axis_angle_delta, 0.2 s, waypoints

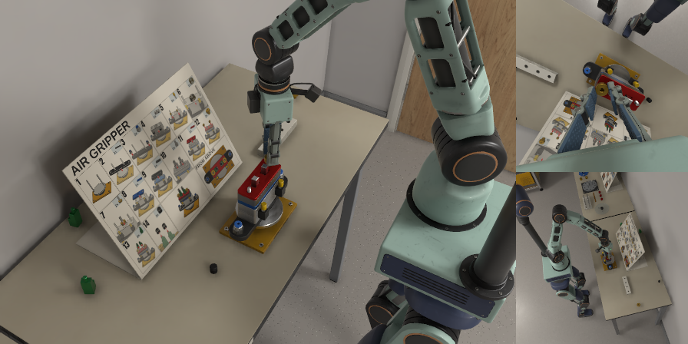R 412 -1 187, 0 1 -100, -67 74 0, 27. Base. Camera -3 801 1054, 34 -61 -72, -87 -50 1

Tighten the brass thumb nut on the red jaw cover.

position: 0.0 0.0 0.0; rotation: -0.23 0.75 -0.62 0.2; gripper: 3.2
base: 0.0 0.1 0.0
